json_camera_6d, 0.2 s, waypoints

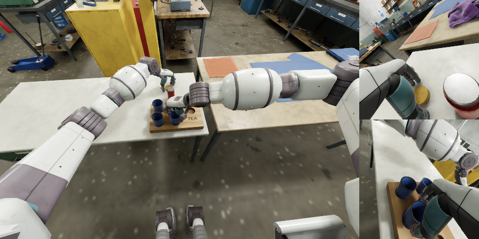R -24 -21 683, 0 55 84, -77 -53 35, 55, tips 21 19 153, 30 96 154, 6 92 154. L -87 -253 909, -1 55 84, -63 64 -43, 78, tips 21 -8 153, 30 -107 155, 6 -107 154. Base. Camera 1444, 0 -55 -84
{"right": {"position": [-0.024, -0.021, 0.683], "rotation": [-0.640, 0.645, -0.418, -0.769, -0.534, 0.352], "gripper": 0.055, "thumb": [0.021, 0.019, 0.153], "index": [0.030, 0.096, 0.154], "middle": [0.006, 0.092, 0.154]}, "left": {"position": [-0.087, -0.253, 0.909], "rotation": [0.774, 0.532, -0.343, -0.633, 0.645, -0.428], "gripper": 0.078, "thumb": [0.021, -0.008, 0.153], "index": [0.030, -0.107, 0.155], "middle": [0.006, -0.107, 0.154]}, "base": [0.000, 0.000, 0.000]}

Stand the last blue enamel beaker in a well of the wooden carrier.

{"right": {"position": [-0.024, -0.019, 0.686], "rotation": [-0.640, 0.645, -0.417, -0.768, -0.534, 0.352], "gripper": 0.040, "thumb": [0.022, 0.031, 0.151], "index": [0.029, 0.089, 0.153], "middle": [0.006, 0.088, 0.153]}, "left": {"position": [-0.087, -0.250, 0.910], "rotation": [0.774, 0.532, -0.342, -0.633, 0.645, -0.429], "gripper": 0.078, "thumb": [0.021, -0.008, 0.153], "index": [0.030, -0.107, 0.155], "middle": [0.006, -0.107, 0.154]}, "base": [0.000, 0.000, 0.000]}
